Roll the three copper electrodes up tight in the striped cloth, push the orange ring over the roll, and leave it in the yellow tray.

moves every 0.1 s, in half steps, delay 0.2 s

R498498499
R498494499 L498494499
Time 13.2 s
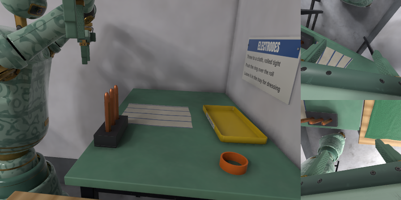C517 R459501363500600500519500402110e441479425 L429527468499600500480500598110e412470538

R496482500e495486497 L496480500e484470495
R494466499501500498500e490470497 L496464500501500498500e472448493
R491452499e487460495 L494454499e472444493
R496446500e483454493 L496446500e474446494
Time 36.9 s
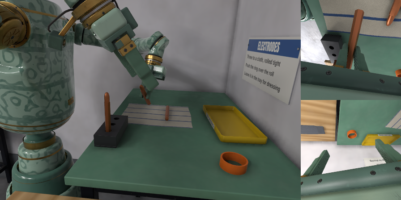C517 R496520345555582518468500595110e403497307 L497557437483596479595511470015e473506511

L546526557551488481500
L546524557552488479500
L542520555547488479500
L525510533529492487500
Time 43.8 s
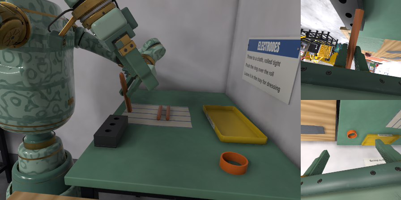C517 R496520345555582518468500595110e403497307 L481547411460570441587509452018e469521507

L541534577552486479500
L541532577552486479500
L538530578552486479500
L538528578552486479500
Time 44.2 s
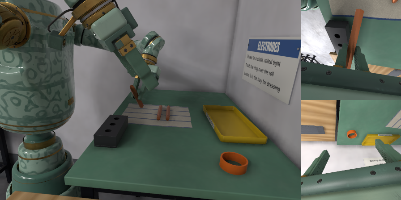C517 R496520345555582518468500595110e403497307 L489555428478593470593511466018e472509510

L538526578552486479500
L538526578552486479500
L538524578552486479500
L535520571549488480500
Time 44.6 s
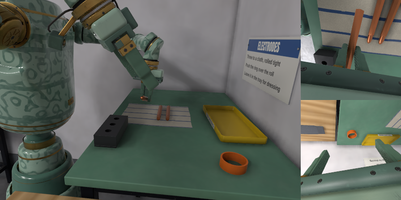C517 R496520345555582518468500595110e403497307 L498562445494600506598507480018e474501507

L522510545530492488500
L507500516
L501498503503500499500
L497498501
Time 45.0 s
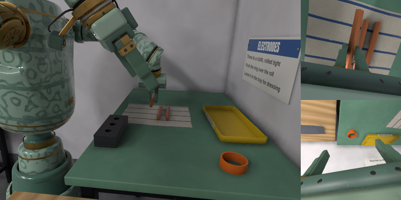C517 R497520345554582518468500595110e403497307 L504566457504594533599500489018e474498503

L497502501
L499526502
L500550500
L498552499
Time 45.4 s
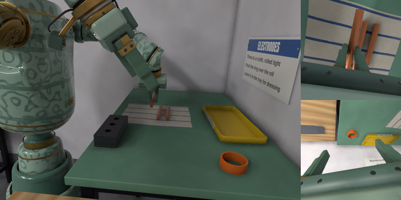C517 R496520345555582518468500595110e403497307 L503567457504594534599500488018e474500503

L498542499
L499528502
L499518502500500500510
L499508502500500500504
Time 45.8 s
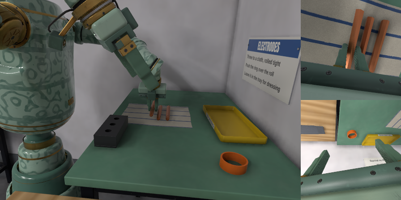C517 R496520345554582518468500595110e403497307 L503578457503594534599501488018e473507501

L499500502501500498497
L499498502
L500494500500500500504
L498478499
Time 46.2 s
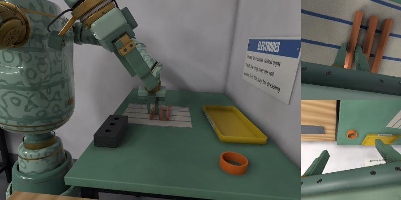C517 R496520345555582518468500595110e403497307 L503580457504594534599500489025e473508501

L501464498500500500525
L510472499
L519488499500500500525
L524496498
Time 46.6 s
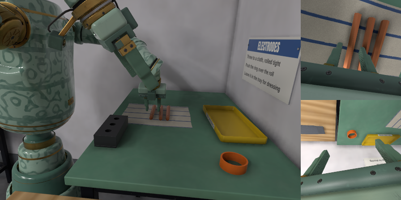C517 R496520345555582518468500595110e403497307 L504575457504594534599500488052e473504501

L525498496500500500524
L525498496
L523502497
L513518498
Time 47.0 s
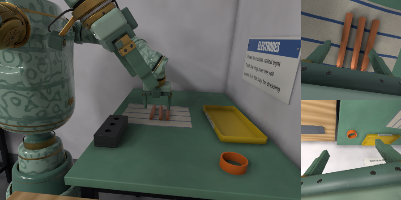C517 R496520345554582518468500595110e403497307 L510574456504594534599500489102e473505498

L502534501498500499485
L494524503
L491508504500500500484
L488500505
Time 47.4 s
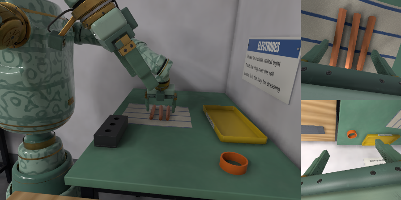C517 R496520345554582518468500595110e403497307 L512579456503594534599500489087e472509496

L488500505500500500485
L488500505
L489500503
L493500500
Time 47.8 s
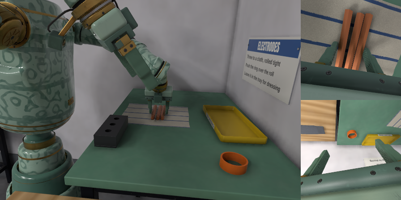C517 R496520345554582518468500595110e403497307 L509579457504594534599500489057e472508499

R500500507500502500486 L497498498500500500506
R508510542500508500500 L498494496
R518522577500516500482 L498484499500500500492
R522526594500518500500 L501456503
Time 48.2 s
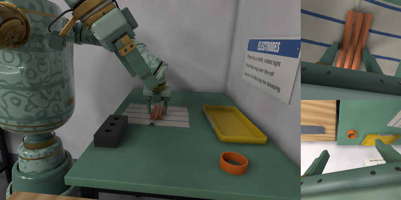C517 R497520347555582517470500595096e405495307 L508579456504594534599500488064e472508499

R520524597500518500485 L502434508500504500496
R518524596500518500500 L506442513502522497500
R518526596500518500486e598428550 L510466519506540494495
R520526597502520501500 L514482524508550493500
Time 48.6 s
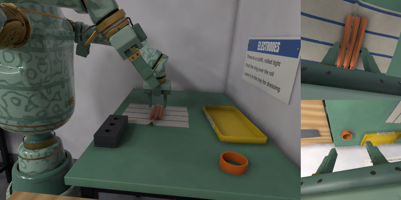C517 R502526367556582509483501599067e422477312 L509569457506594534599499484052e474501503

R522526598503520499486 L514488524507556492496
R520526597501518498500 L514492524507558492500
R518526596500518500487e596464602 L514492527508560491496
R517530593500518500500e588482604 L514492527508558491500
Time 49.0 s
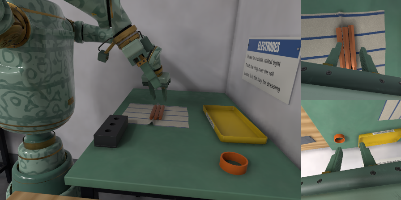C517 R506532388557582501498500600039e445463330 L512565462525591532585495447043e473502513

R517538591500516500500e581518591 L515494525507558492495
R515546582e577594554 L514494524507558492500
R509538556503502499500e553612517 L510494522507552492500e489510535
R504518521e519560499 L507494511506532494500
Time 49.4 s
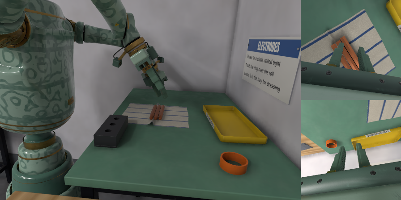C517 R510540409557582493511501599026e463470349 L515563468543588521552494415034e470505527

R499502502501500498500e504520498 L501494503501512498500
Re499508497 L499498502500502500500
hold
hold
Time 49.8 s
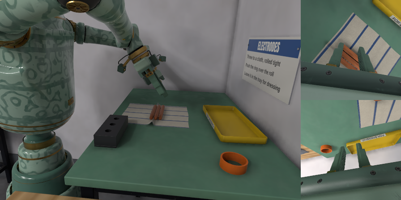C517 R511544413557582493511500599026e466478349 L516562470550586514533496406034e469505531

L497502501
hold
hold
R498496499
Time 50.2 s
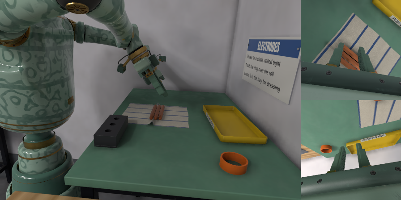C517 R511544413557582494511500599026e466478349 L517563471550586514533496406034e468505531

hold
hold
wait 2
R501494491498500499500
R506488474493500496500
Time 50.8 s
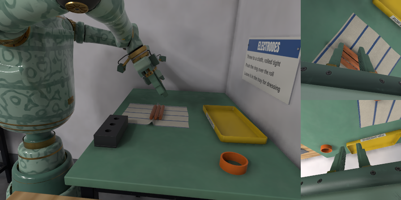C517 R511544413557582494511500599026e466478349 L517563471550586514534496406034e468505531

R509480452489502496500
R512472431484502495500e473472471
R511464414481502493500e462460462
R508456398478504494500
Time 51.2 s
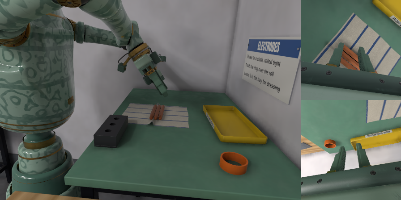C517 R513539403559579487512508599026e462474344 L516563471550586514533496406034e469505531

R503448384475506495500
R493448373474508497500e434468446
R482448367475508499500e422468443
R469450366477508503500e412480440
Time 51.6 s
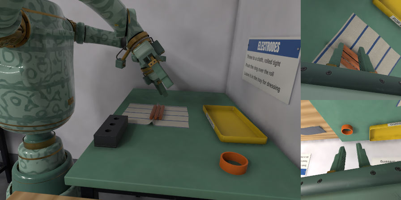C517 R514529378562573471516524596026e449466332 L516563471550586514533496406034e469505531

R456458373480508507500e408494440
R445470384483506509500e409512445
R440484400489502512500e409526449
R439498418495500513500e413542454
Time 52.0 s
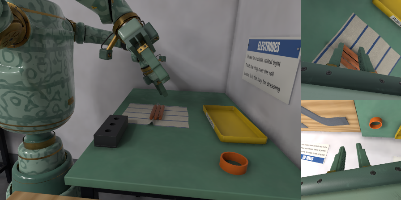C517 R505520350557570458519538590026e429466318 L516563471550586514533496406034e469505531

R441512438500500512500e424558460
R450522455509504508500e436572467
R463530469517512503500e455576478
R476538486522514499500e473584487
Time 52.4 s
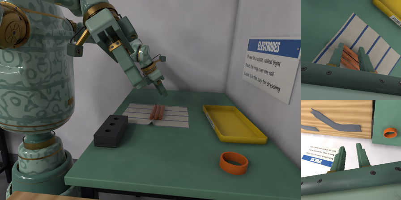C517 R493522335552575459516538591026e411480309 L516563471550586514533496406034e469505531

R488540505523512497500e485586494
R497538521523508497500e502580501 Le500502500
R507534539523504497500e518580508
R517526554521498496500e528570512
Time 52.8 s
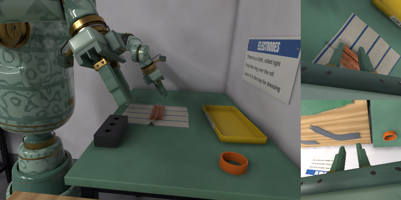C517 R490531336550581469525521595026e407499307 L516563471550586514533496406034e469506532

R519522562518492497500e537568519
R522512566514490496500e544556521
R522504566512490495500
R519500562509490496500
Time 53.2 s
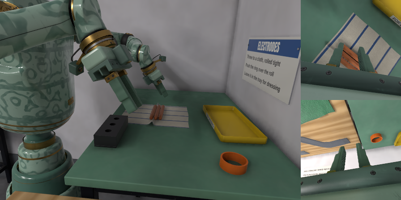C517 R494536349553583482521507598026e416514311 L517563471550586514534496406034e469506531

R515496553506490497500
R513496542506490497500
R509496533504492498500
R506496522
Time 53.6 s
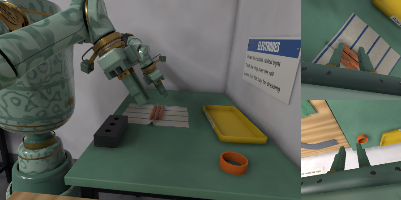C517 R498535361556582491514501599026e424520316 L517563471550586514534496406034e469506531

R501496510501498498500
R499498502
hold
hold
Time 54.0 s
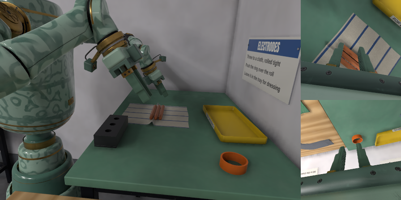C517 R499535363557582493511500599026e426521317 L517563471550586514533496406034e469506531

R500502507 L501498503500504500491
R509510540 L506496510502526497500
R519520576 L508494518504548493500
R522524594500500500500 L511494525507556492500
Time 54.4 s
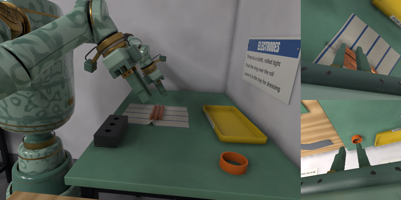C517 R500536367557582493511500599026e429523319 L517562471552585510525496403025e468506534

R521524595 L510492522507554492500
R521524591e566530573 L505494512503534495500
R521524591e560530576
R520526593e553526577 L500498500501502498500
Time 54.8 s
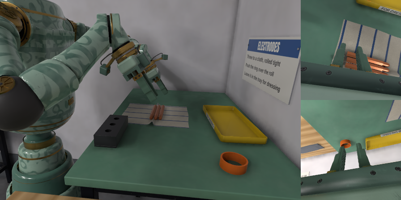C517 R505542388557582493512500599026e445530334 L519561476557582494489500401025e462507546

R518528592502500501500e543524578
R518530589e533526579
R514534587
R513540586
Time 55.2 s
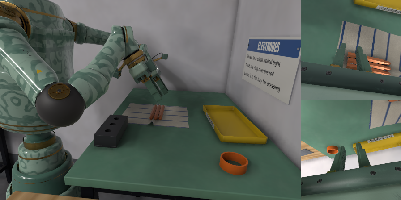C517 R510548408556582493512500599026e456535351 L519561476557582493488500401025e462507546

R513544586
R513546586
R509542579
R505524547
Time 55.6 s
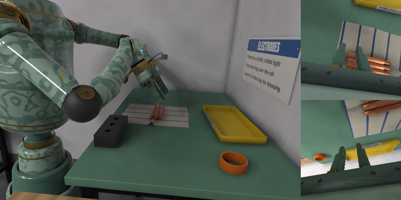C517 R513558427556582493512500599026e459540368 L519561476557582494488500401025e462507546

R501508514 L498500499
hold
hold
hold
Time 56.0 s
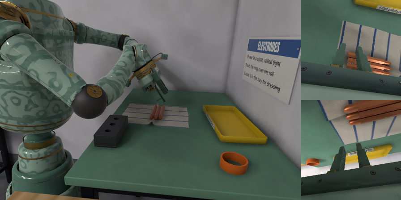C517 R514561434557582493512500599026e460541373 L519561476557582493488500401025e462507546

hold
R538512494 L537514496
R577526487 L575530490
R592534484 L588538488499500502500
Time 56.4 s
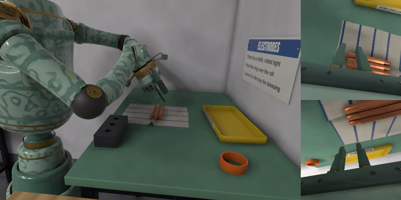C517 R517562433557582494512500599026e461540373 L522562475557582494488500401025e462508544

R589532487 L582536490
R569534489 L562536492
R547538490 L542538495
R530538497 L525538496
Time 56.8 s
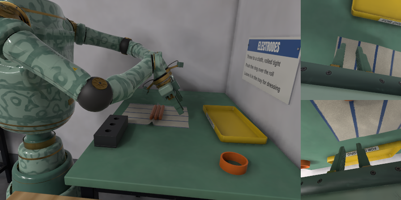C517 R535571430556583493512500599026e464535375 L540571473556583493489500401025e466512533

R517534498 L513534498
R505524499 L504524500
R498514499 L500512500
R498510499 L498506499
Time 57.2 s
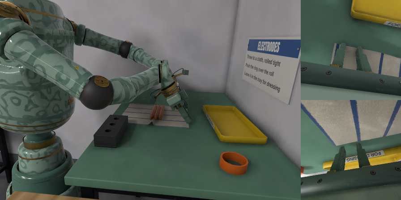C517 R540578430556582493512500599026e464536377 L544579473556582493489500401025e467516529

R500508500 L498508499
hold
R500506500500500500500
hold
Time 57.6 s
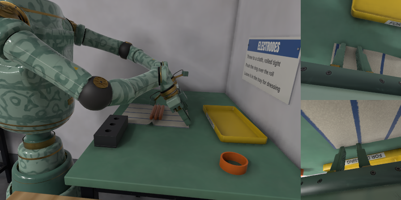C517 R540579430557582493512500599026e464536377 L544579473557582493489499401025e467517529

hold
R500506500500500500495 L499508497502500501495
R501504503500500500490 L498508496502500501490
L499508497
R500504504501500503494 L499506497499500502495
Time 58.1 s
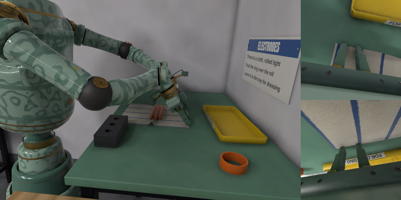C517 R540579430557582493512500599016e464536377 L544579472558581493489500401015e467517529

R500504504
R501504503500500500497 L499506497501500503497
R500504504
R500504504502500501495 L499506497500500500495
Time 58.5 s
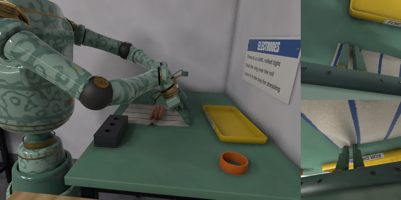C517 R540579431557582493512500599006e464536378 L544579471557582493489500401006e467517528

L499504497
R501504503 L499504497
R501502503 L499502497
R499496502 L498496499
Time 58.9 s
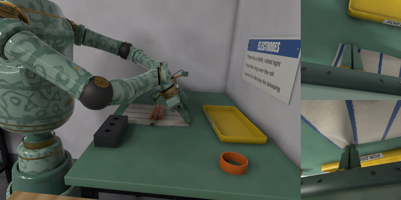C517 R540579431557582494512499599002e464536378 L544579471557582493489500401002e467517528

R490476501 L490476501
R478454501 L477454503
R459444504 L458444505
R444446505 L442446508e493466544
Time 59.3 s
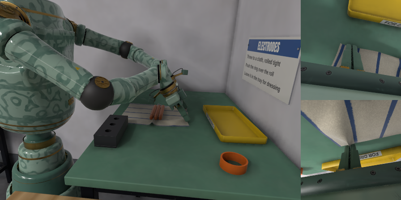C517 R538574432557582494511499599002e464536377 L541574471557582493488500401002e467515531

R433458507 L432458509
R428472509 L427474511
R423488509 L421488509
R419502508 L416500509
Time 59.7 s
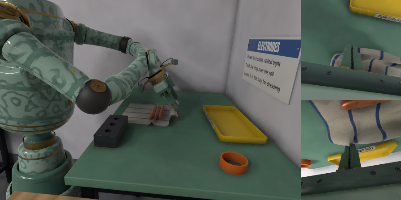C517 R524565433557582495511499599002e462539374 L527565473558581493488500401002e464509541

R422514508 L422514510
R430522508 L430524508
R442534508 L440536507
R452544507 L450542506
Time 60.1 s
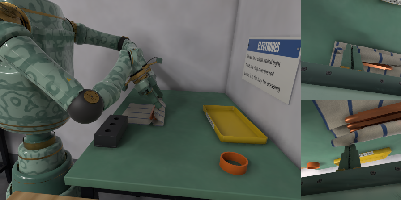C517 R507567435557582494511499599002e456546373 L510567475557582493488500401002e460511547

R460538505 L459536504
R468526502499500502500 L467526504
R483512502 L480514502
R493504500
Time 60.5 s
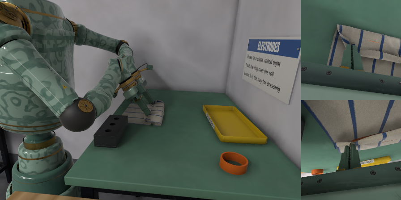C517 R498575436557582494512499599002e452550372 L501575476557582493489500401002e457516549

hold
hold
R499500497500500500511 L501500503500500500511
R499500495500500500524 L499500506500500500524
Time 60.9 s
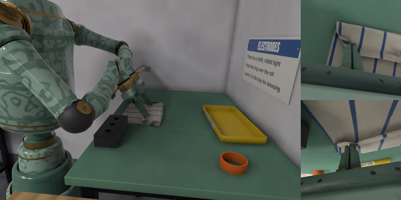C517 R498575436557582494512500599002e451551372 L500575476557582493489500401002e457516549

R497500494 L498502508
R494498494499500502500 L496500507499500502500
R481486496500502512500 L484486507502500513500
R467472501504502525500 L470470508504500525500
